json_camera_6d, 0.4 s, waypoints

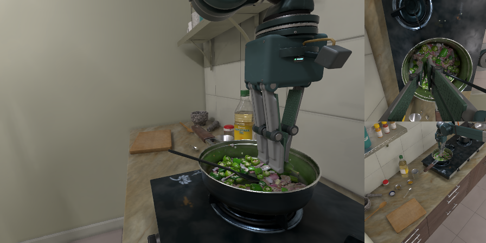R 182 64 345, 7 97 25, -98 11 -19, 12. Camera 345, -8 -97 -24
{"arm": {"position": [0.182, 0.064, 0.345], "rotation": [0.209, 0.228, -0.951, -0.976, 0.114, -0.187], "gripper": 0.012}}

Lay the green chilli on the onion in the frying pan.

{"arm": {"position": [0.189, 0.092, 0.346], "rotation": [0.206, 0.218, -0.954, -0.975, 0.123, -0.182], "gripper": 0.028}}
